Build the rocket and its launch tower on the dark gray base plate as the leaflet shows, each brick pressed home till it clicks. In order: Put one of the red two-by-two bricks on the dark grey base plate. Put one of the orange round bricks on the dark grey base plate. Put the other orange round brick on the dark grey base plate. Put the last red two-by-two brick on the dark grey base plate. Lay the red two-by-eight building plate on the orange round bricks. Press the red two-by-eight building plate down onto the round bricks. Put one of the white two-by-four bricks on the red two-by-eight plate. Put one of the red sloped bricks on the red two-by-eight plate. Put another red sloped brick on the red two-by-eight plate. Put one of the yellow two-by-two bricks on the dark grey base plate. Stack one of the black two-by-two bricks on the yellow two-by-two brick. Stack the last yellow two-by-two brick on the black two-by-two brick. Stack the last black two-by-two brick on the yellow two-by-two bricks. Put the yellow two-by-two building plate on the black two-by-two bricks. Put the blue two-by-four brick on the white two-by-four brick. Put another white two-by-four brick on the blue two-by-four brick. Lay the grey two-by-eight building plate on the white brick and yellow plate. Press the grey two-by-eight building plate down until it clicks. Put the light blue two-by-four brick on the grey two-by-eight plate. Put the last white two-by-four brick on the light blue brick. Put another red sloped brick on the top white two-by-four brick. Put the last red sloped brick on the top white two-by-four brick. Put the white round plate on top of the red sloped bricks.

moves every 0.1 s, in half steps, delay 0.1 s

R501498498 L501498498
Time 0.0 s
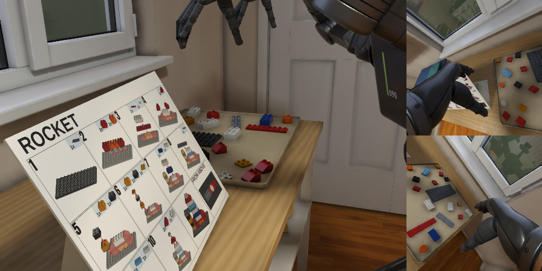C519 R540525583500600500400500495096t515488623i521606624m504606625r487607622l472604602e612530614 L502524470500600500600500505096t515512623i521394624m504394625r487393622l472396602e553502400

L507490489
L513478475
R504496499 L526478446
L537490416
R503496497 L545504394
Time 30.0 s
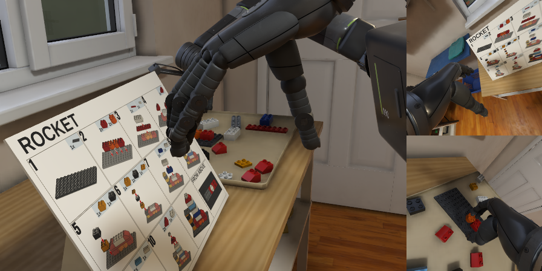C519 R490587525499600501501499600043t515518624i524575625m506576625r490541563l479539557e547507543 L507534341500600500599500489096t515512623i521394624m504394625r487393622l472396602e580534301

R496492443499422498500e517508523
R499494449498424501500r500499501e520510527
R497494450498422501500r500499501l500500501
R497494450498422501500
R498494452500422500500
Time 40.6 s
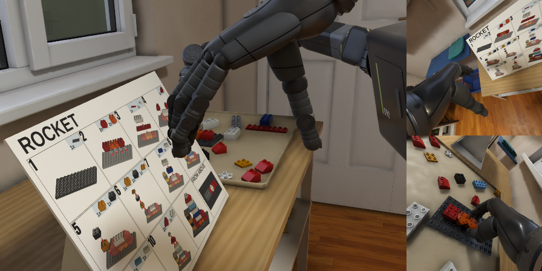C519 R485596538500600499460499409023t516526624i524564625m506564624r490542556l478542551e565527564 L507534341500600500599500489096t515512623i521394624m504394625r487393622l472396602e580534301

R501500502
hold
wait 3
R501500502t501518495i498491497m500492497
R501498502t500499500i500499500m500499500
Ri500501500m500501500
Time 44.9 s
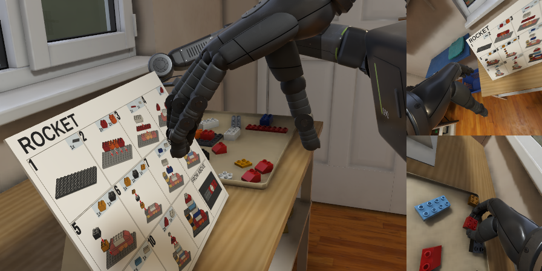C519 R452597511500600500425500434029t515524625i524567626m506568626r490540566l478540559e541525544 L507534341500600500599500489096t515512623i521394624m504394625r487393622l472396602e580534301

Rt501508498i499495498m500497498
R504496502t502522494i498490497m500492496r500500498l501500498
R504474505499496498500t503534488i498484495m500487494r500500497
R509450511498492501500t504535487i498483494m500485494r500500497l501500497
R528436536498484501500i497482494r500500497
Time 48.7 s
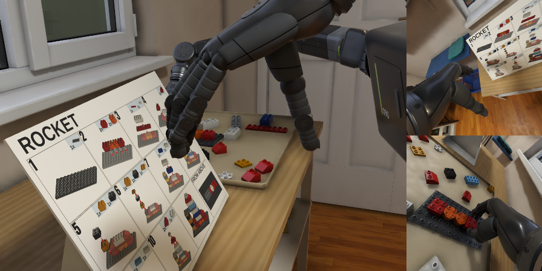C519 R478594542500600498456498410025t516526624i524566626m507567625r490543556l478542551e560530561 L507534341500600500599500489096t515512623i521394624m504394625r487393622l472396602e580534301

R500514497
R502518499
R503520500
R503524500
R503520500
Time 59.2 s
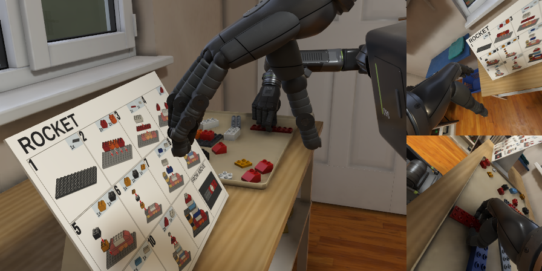C519 R549603552500600500461500408016t517523606i517566608m506543575r490540566l479539559e631552569 L507533341500600500599500489096t515512623i521394624m504394625r487393622l472396602e580534301

Rr500500497l501500497
Rt500504499i500494498m500500497r500500497
Rt501505498i501493497m500500497r500500497l501501497
R499494498m500500497r500500497
R497486500
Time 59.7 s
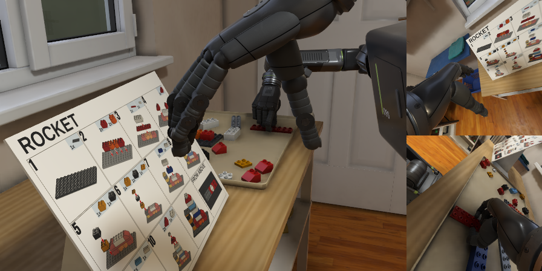C519 R549603552500600500461500408015t517525607i517567608m506544570r490540562l479540555e631552569 L507533341500600500599500489096t515512623i521394624m504394625r487393622l472396602e580534301

R493468498i501492497m500500497r500500497l500500498
R483454496
R452450486m500500497r500501497l500500498
R415460477
R389474471t499505497m500500497l500501499
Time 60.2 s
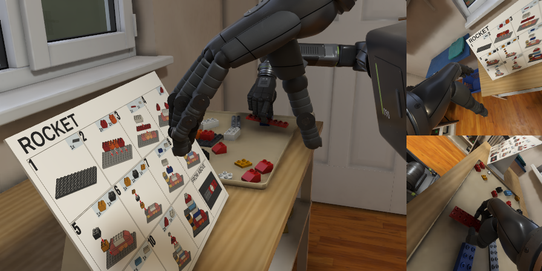C519 R543594551500600500461500408015t518525607i517566608m506544566r490541558l479540553e628551570 L508533341500600500599500489096t515512623i521394624m504394625r487393622l472396602e580534301

R378484470
R376488468m500501498r500501499l500501499
R379488469
R379488469e375440485 Le502500499
R379488469r499501499l500501499
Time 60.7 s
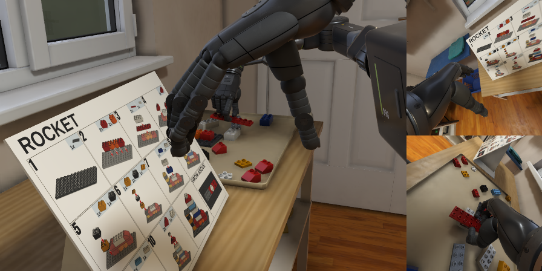C519 R515591544501600500461501408016t518525607i517567609m506545563r490542556l478541551e599533574 L507533341500600500599500489096t515512623i521394624m504394625r487393622l472396602e580534301

R384490468
R392492471
R419502479
R446514486
R475516495
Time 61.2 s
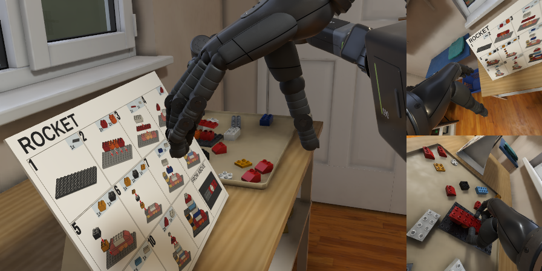C519 R490590537501600500461500408016t518525607i517567609m506545563r490542556l478542551e572525567 L507534341500600500599500489096t515512623i521394624m504394625r487393622l472396602e580534301

R492512499
R500506500
hold
hold
hold
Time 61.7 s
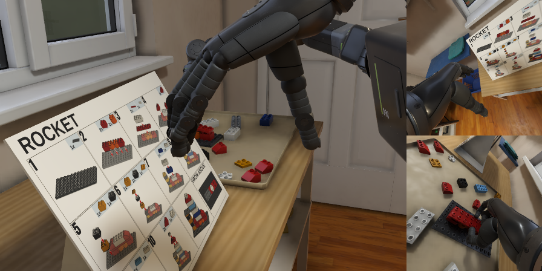C519 R488593537500600500461500408016t518525607i517567609m506545563r490542556l478542551e569525566 L507534341500600500599500489096t515512623i521394624m504394625r487393622l472396602e580534301

hold
hold
R501498502
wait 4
R503498500
hold
hold
R503498500t498505497r500501500
hold
hold
hold
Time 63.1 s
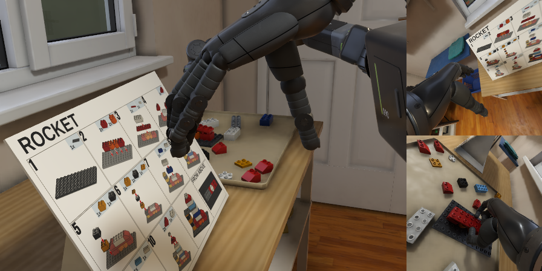C519 R488593537500600500461500408016t517525607i517567609m506545563r490543556l478542550e569526566 L507534341500600500599500489096t515512623i521394624m504394625r487393622l472396602e580534301

R500498500494500492500
R500500500490498485500
R498502501489496481500
R500502500491496484500
R501506502494498490500
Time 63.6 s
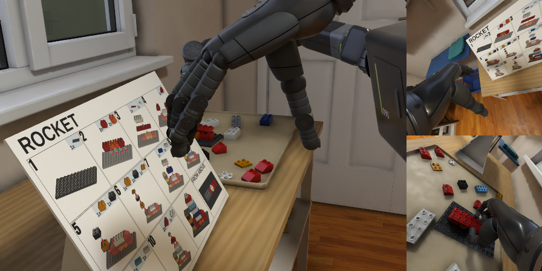C519 R488593537508600495462499408016t517525607i517567609m506545563r490543556l478542550e565527564 L507534341500600500599500489096t515512623i521394624m504394625r487393622l472396602e580534301

R503512500498500494500
R501514502
R502508499501500502500
R506500498
R509496498
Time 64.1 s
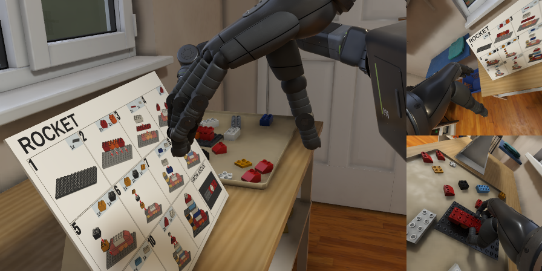C519 R489595537513599493463498407016t517525607i517567609m506545563r490543556l478542550e562528562 L507533341500600500599500489096t515512623i521394624m504394625r487393622l472396602e580534301

R504496502
R498498507
R493498504
R492498499
R502500493
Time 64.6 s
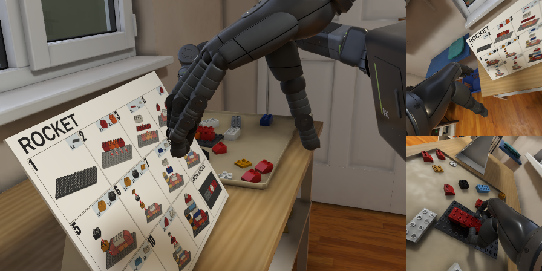C519 R488595537512599493463498407016t517525607i517567609m506545563r490543556l478542550e562528562 L507534341500600500599500489096t515512623i521394624m504394625r487393622l472396602e580534301

R512500492
R512504498
R503510503
R500512506
R500514506
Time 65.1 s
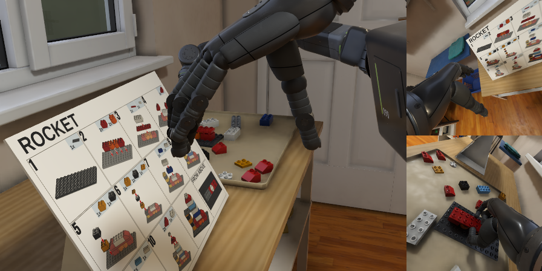C519 R489595536512599493463498407016t517525607i517567609m506545563r490543556l478542550e563528563 L507533341500600500599500489096t515512623i521394624m504394625r487393622l472396602e580534301

R501516504
hold
R501508504
R501500504
R500498503
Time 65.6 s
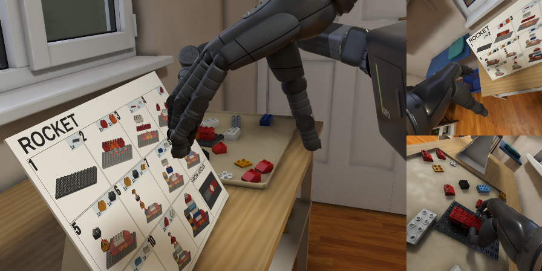C519 R489596536512599493463498407016t517525606i517567608m506545563r490543556l478542550e562528563 L507534341500600500599500489096t515512623i521394624m504394625r487393622l472396602e580534301

R500498503
hold
hold
hold
R503492500
R503486500
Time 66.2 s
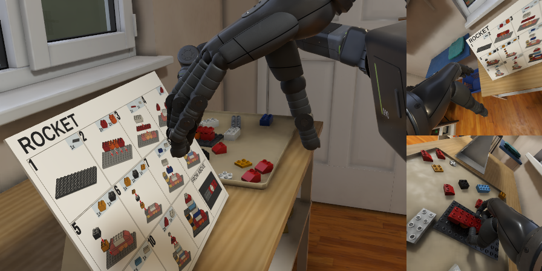C519 R488596537512599493463498407016t517525607i517567609m506545563r490543556l478542550e562528562 L507534341500600500599500489096t515512623i521394624m504394625r487393622l472396602e580534301

R504486502498506501500
R504492502498510501500
R504504502497510500500
R503512500
R500514500
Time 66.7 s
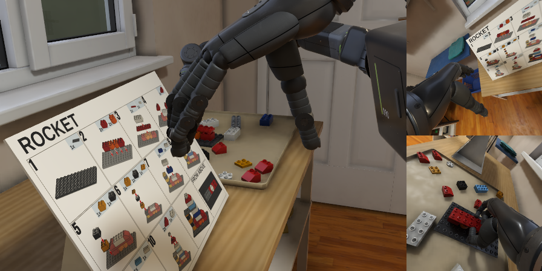C519 R489595537512599491458497409016t517525607i517567609m506545563r490543556l478542550e564527564 L507533341500600500599500489096t515512623i521394624m504394625r487393622l472396602e580534301

R500508500
R503502497
R507498496
R506498500
R501500507
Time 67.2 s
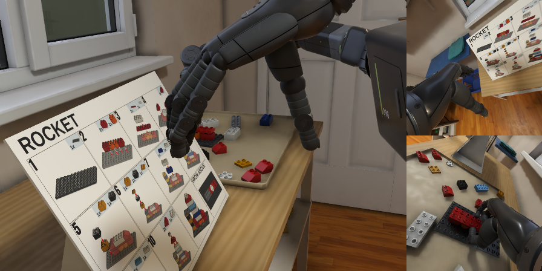C519 R489595536512599491458497409016t517525607i517567609m506545563r490543556l478542550e564528564 L507534341500600500599500489096t515512623i521394624m504394625r487393622l472396602e580534301

R494500505
R492500499
R499500493
R509502492
R510506497
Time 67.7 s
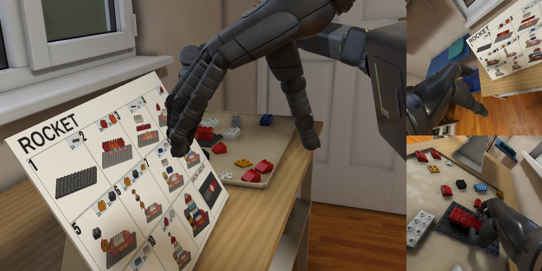C519 R488595536512599491458497409016t516525607i517567609m506545563r490543556l478542550e563528563 L507534341500600500599500489096t515512623i521394624m504394625r487393622l472396602e580534301

R505510503t501504498i502491496
R501514504
R503516503
R504516505502500499500
hold
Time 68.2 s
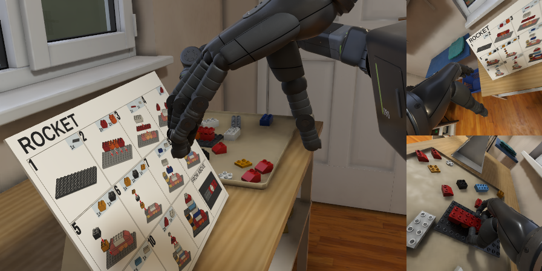C519 R489597536512599491458497409015t518525606i518567608m506545563r490543556l478542550e564529563 L507534340500600500599500489096t515512623i521394624m504394625r487393622l472396602e580534301

R503502503
R503494503
R503494503
hold
hold
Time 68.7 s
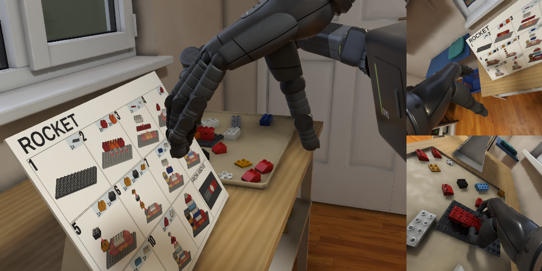C519 R489597537512599492458498409015t518525606i518567608m506545563r490543556l478542550e564528563 L507534341500600500599500489096t515512623i521394624m504394625r487393622l472396602e580534301

hold
R502496499t499503499i500494498
R500494500t500501500i500498500
Rt500499500i500501500
hold
R503496500t500497500i501501499
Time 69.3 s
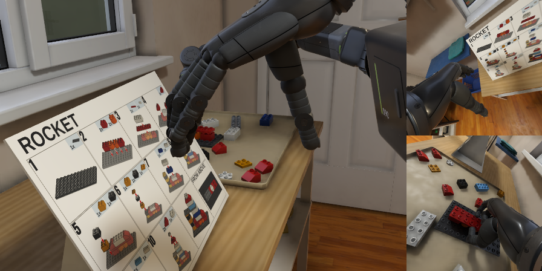C519 R489596537512599492458498409016t518525607i517568609m506545563r490543556l478542550e564528563 L507533341500600500599500489096t515512623i521394624m504394625r487393622l472396602e580534301

R503490500t500497500i500502499
R503470500t499494500i499506499m500500502r500499501l500499501
R502454499i499507500m500499506r500499502l501497503
R502458499t499497500i499505500m500500506r500498506l500499504
Rm500500506r500499504l501499506
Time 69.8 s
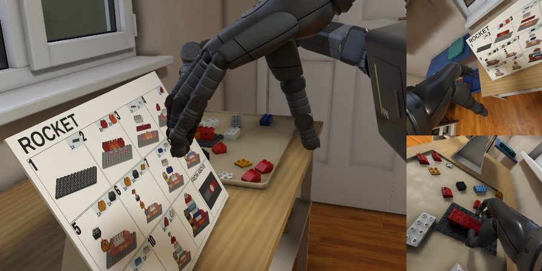C519 R489592537512599492458497409025t517519607i517574607m506544565r490542557l478541552e565526564 L507534341500600500599500489096t515512623i521394624m504394625r487393622l472396602e580534301

Rm500500505r500497504l501499505
Rm500499504r500499505l501499504
Rm500500503
Rt500500501i500501502m500500502
Rt501496508i500507510m499501512
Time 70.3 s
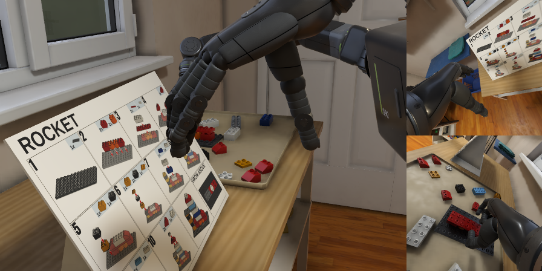C519 R489589537512599492458498409027t517518607i516576607m506543573r490540565l479539559e565526564 L507534341500600500599500489096t515512623i521394624m504394625r487393622l472396602e580534301

Rt503486515i502518517m499510532
R501498502t499476515i504525513m499538546
Rt498477508i506520505m501559537l500500501
Rt500485502i504507501m501544518
Rt498493499i503502500m501525502
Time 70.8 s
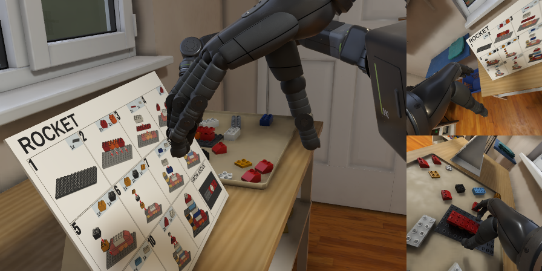C519 R489589537512599492458498409080t517495624i520603624m505578623r490540565l479539559e565526564 L507534341500600500599500489096t515512623i521394624m504394625r487393622l472396602e580534301

Ri502501500m501511499
hold
Rt499502501i501500500m500499500
R506490498501508502500t500509501i500492501m500494500
R513478497504524502500i500492501
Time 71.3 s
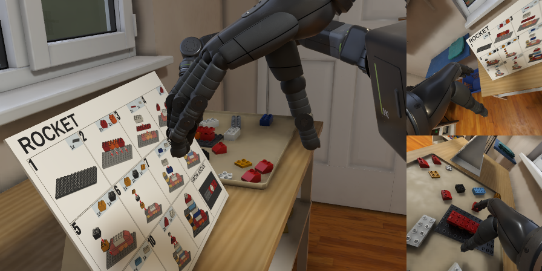C519 R489589537512599492458498409096t515488623i524605624m507605625r490540566l478539560e565526564 L507534341500600500599500489096t515512623i521394624m504394625r487393622l472396602e580534301

R525472492507544502500t500506500i500493500m500495500
R535478489508560501500t500502500i500497500m500495500
R538488483508572501500
R538492483510578499500t500501499
R534494482509578498500t500504501i500497500m500496500l500500499
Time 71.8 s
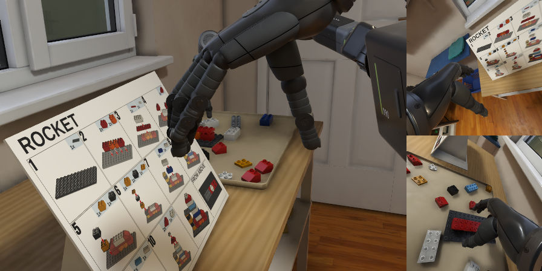C519 R494585535509599494428502430084t515497624i524596625m506596625r490540566l478539560e580521569 L507533341500600500599500489096t515512623i521394624m504394625r487393622l472396602e580534301

R533494483509576498500t500501500i500499500m500499500l501500500
R531494484507574496500
R532494486507574496500i500501500
R532494486508574494500i500501500m500501500
R535494486508576494500
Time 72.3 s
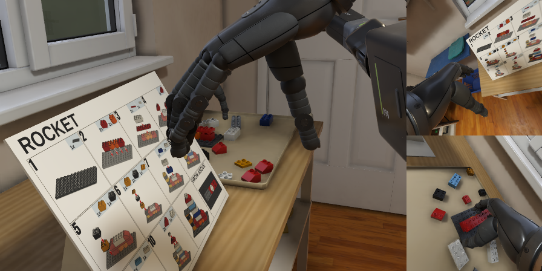C519 R502585531508600496401507484081t515498624i524594625m506594625r490540566l479539560e591515570 L507534341500600500599500489096t515512623i521394624m504394625r487393622l472396602e580534301

R535498486506574492500
R529510488505562493500
R522522492503546495500
R513530494
R507528496
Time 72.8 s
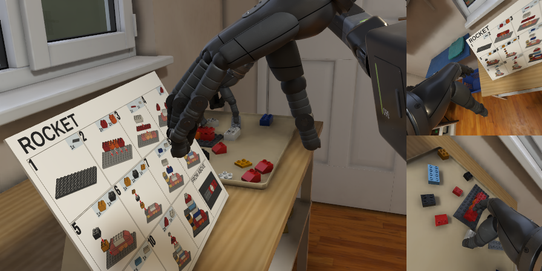C519 R509586528510599495408511537082t515498624i524595625m506595625r490540566l479539560e586507567 L507534341500600500599500489096t515512623i521394624m504394625r487393622l472396602e580534301

R509524498
R510530499497500497500m500501501
R510536499
hold
R506524500m501500502
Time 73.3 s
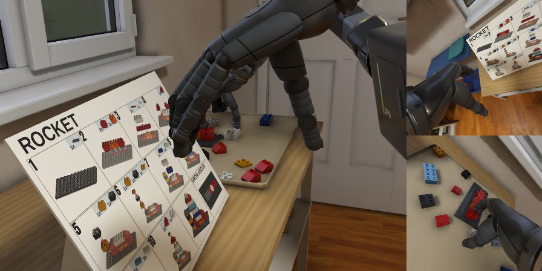C519 R509588527506600497409507540082t515498624i523596625m506595624r490540566l479539560e585508567 L508533340500600500599500489096t515512623i521394624m504394625r487393622l472396602e580534301

R503510503i502499500
R498498504i502498501m501500503
R491486508
R473474515m501501502
R448470523i499500500m501502501
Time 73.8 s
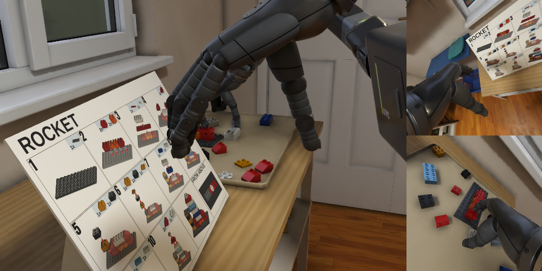C519 R509587528509600496409510540081t515498624i525595626m506594626r490540566l479539560e585507566 L507534341500600500599500489096t515512623i521394624m504394625r487393622l472396602e580534301

R421478533m500500499
R413496537
R428514532
R456526522
R482530510
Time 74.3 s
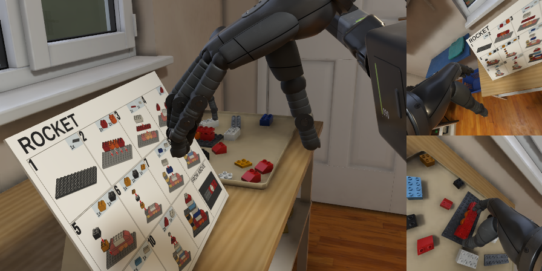C519 R493585535511599495409512540082t515498624i524594626m507595626r490540566l479539560e575503561 L507534341500600500599500489096t515512623i521394624m504394625r487393622l472396602e580534301

R500528503
R507526499
R510532499
R512536498m500503501
Ri500501499m501503502
